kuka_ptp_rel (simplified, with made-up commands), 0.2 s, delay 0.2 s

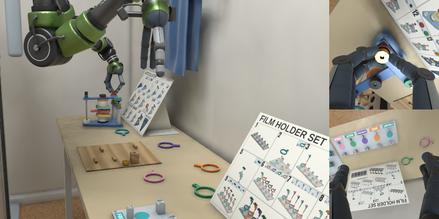R joints 38 -4 135 -35 -105 -137, 300 -470 401, 0 1 -100, 14 99 1, 126, tips 0 -75 146, 12 74 147, -12 74 147. L joints 52 25 56 37 -87 79, 448 594 167, -3 3 -100, 71 -71 -4, 16, tips 0 15 143, 12 -18 146, -12 -17 146. Torso joints 840. Base. Camera 36 -1241 481, 35 91 -22, 94 -35 3

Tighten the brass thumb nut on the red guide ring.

L: PTP_REL {A1 -1.89, A2 5.44, A3 -9.79, A4 -10.95, A5 -4.75, A6 -20.89}
L: GRIP(0.9)
